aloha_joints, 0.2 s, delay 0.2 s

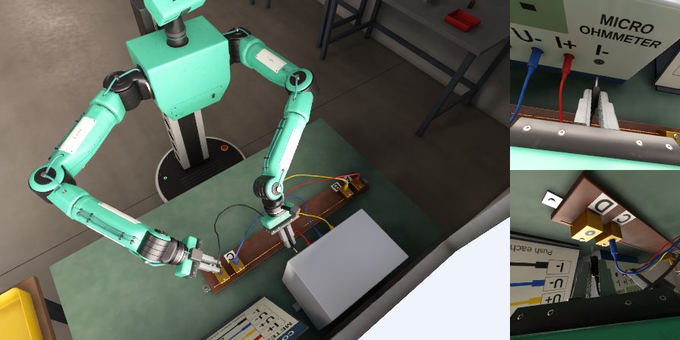R joints 86 55 -92 85 113 -39 -33, 750 -278 107, 49 59 -64, -77 64 0, 12. L joints 101 3 -115 65 69 -56 -104, 815 -37 102, 65 0 -76, 1 -100 0, 12. Torso joints 538. Base. Camera 1062 -357 1088, -46 32 -83, 56 83 1
[1.754, 0.051, -2.000, 1.137, 1.210, -0.981, -1.817, 0.11, 1.496, 0.963, -1.601, 1.486, 1.969, -0.676, -0.582, 0.11, 0.538, 0.000, 0.000, 0.000]

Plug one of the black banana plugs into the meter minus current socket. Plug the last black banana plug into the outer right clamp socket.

[1.745, 0.038, -2.006, 1.061, 1.260, -0.932, -1.922, 0.00, 1.490, 0.959, -1.639, 1.480, 1.996, -0.633, -0.615, 0.00, 0.539, 0.000, 0.000, 0.000]
